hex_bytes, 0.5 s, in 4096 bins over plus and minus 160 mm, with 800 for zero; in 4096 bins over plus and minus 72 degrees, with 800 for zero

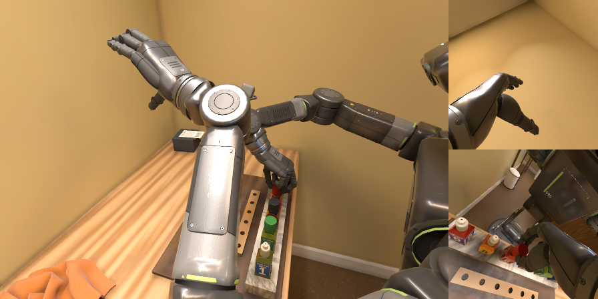R 149 433 532, 0 100 1, 92 1 -39, 23, tips 15 28 124, 24 66 125, 7 66 125, -10 40 62, -21 39 56. L -161 87 449, -74 34 58, 27 94 -21, 96, tips 15 12 123, 21 -106 124, 4 -106 125, -13 -107 122, -28 -104 102. Camera 574, -1 49 87, 100 2 0

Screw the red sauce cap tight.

8087FB8057FF804EA6EB08008008008008008008008008008018067D97F88017E28087FF805800800800000800800800800800800800800800800800800800800800
